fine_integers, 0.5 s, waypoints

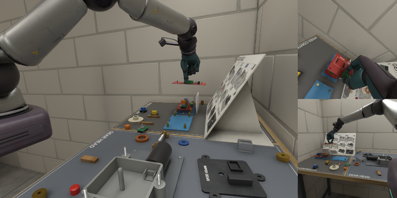R 665 -281 171, 1 3 -100, 98 22 1, 1, tips 16 36 124, 17 59 125, 6 45 63, -10 43 56, -22 41 51. Camera -50 -573 263, 79 57 -22, 57 -82 -7
66536,-28101,17114,-19558,-24457,-407,135,1573,3559,12404,1710,5895,12534,630,4492,6288,-987,4321,5560,-2174,4139,5058

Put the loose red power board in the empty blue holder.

58723,-28487,15149,-8684,-30194,-794,33,1813,5132,11882,1878,4343,11937,629,4497,6284,-1002,4263,5577,-2103,4052,5124
